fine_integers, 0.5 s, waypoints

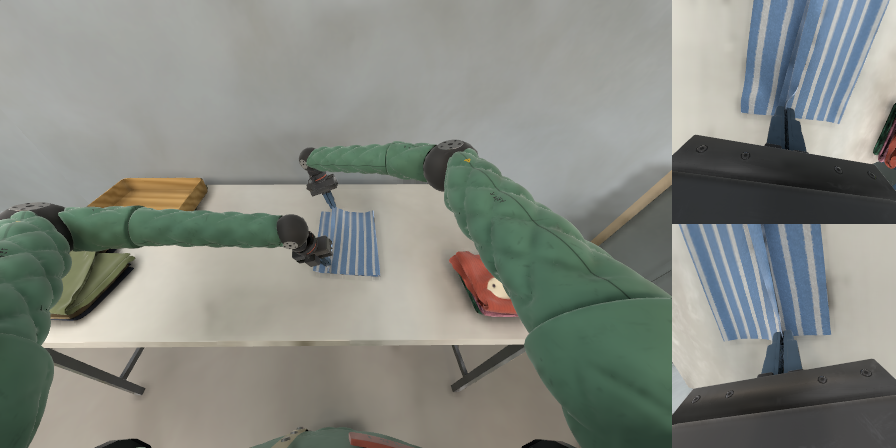R 899 18 849, -19 -40 -90, 3 91 -41, 3. L 601 34 847, 23 -40 -89, -4 -91 40, 2. Base. Head 0 42. Camera 149 4 1432, 74 0 -68, 0 -100 0
89911,1784,84853,-1077,-28942,6152,279,60088,3370,84702,27055,164,3218,192,0,0,0,13,7342

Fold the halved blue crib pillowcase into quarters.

90022,2285,84493,-1069,-28970,6147,529,60072,3777,84303,27074,199,3150,0,1,-4,-3,13,7336
